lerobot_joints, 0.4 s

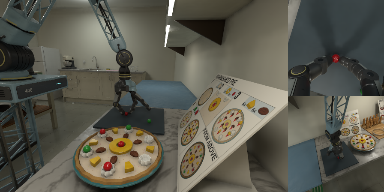R joints -2 31 6 124 -7 23 -7, 593 68 41, 3 1 -100, 94 34 3, 13, tips 0 -20 176, 30 123 158, 0 17 178, -30 123 159. Torso joints 521. Camera 714 -603 305, -4 97 -25, 100 5 3
{"j1.pos": -2.3, "j2.pos": 31.1, "j3.pos": 5.7, "j4.pos": 123.9, "j5.pos": -6.7, "j6.pos": 23.4, "j7.pos": -6.6, "grip.pos": 9, "thumb_x.pos": 0.0, "thumb_y.pos": -19.5, "thumb_z.pos": 175.9, "index_x.pos": 30.3, "index_y.pos": 123.3, "index_z.pos": 157.9, "middle_x.pos": 0.0, "middle_y.pos": 17.1, "middle_z.pos": 178.0, "ring_x.pos": -30.3, "ring_y.pos": 122.8, "ring_z.pos": 158.6, "t1.pos": 521.2}

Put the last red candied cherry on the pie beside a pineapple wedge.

{"j1.pos": 1.2, "j2.pos": 28.2, "j3.pos": 7.4, "j4.pos": 122.8, "j5.pos": -6.8, "j6.pos": 27.6, "j7.pos": -11.1, "grip.pos": 6, "thumb_x.pos": 0.0, "thumb_y.pos": -17.6, "thumb_z.pos": 175.0, "index_x.pos": 30.3, "index_y.pos": 119.3, "index_z.pos": 161.4, "middle_x.pos": 0.0, "middle_y.pos": 15.9, "middle_z.pos": 177.5, "ring_x.pos": -30.3, "ring_y.pos": 120.2, "ring_z.pos": 160.8, "t1.pos": 521.2}
